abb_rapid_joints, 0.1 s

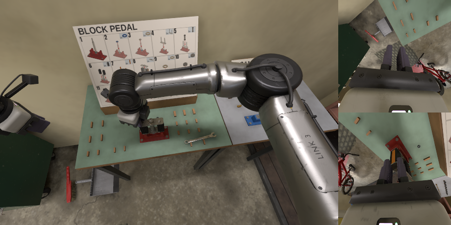R joints 93 8 -97 93 93 -84 20, 475 64 139, 0 0 -100, 90 -43 0, 16. L joints 109 69 -106 115 96 -79 5, 469 345 204, 13 -11 -98, -65 -76 0, 15. Torso joints 274. Base. Head -8 60. Camera 225 -10 606, 49 -7 -87, -14 -99 0
T_ROB_R: MoveAbsJ [92.8,7.9,-96.6,92.8,92.6,-83.6,20.1], vmax, fine, tool0;
T_ROB_R: g_MoveTo 15.5;
T_ROB_L: MoveAbsJ [109.3,69.1,-106.1,115.1,96.2,-78.9,4.9], vmax, fine, tool0;
T_ROB_L: g_MoveTo 15.2;
Set_torso [274.1];
Set_base [0.0,0.0,0.0];
Set_head [-8.3,60.1];

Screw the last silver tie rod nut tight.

T_ROB_R: MoveAbsJ [92.6,7.8,-96.5,94.1,92.3,-83.7,-9.7], vmax, fine, tool0;
T_ROB_L: MoveAbsJ [109.2,69.2,-106.3,115.3,96.0,-78.6,5.0], vmax, fine, tool0;
